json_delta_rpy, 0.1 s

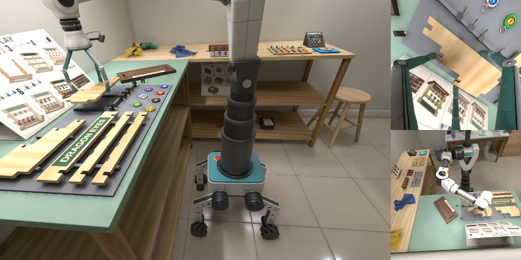R 603 39 886, 1 -1 -100, -11 99 -1, 119, tips 0 -62 200, 62 35 200, -56 31 200. Base. Camera 143 709 1143, 8 -81 -58, -100 -6 -5

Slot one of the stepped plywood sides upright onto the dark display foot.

{"arm": {"grip": 0.59}}
